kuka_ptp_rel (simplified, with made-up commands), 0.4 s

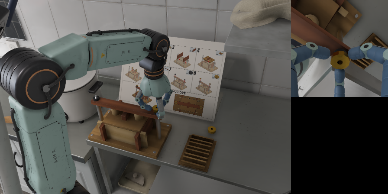R joints 4 -10 107 2 71 61, 354 -18 154, 0 2 -100, 41 -91 -1, 34, tips 0 -25 132, 21 12 132, -21 13 132. Torso joints 123. Base. Camera -167 -479 774, 56 54 -63, 64 -76 -9

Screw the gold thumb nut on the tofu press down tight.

PTP_REL {A1 0.08, A2 0.17, A3 -0.16, A4 0.13, A5 0.13, A6 -11.66}
GRIP(33.7)
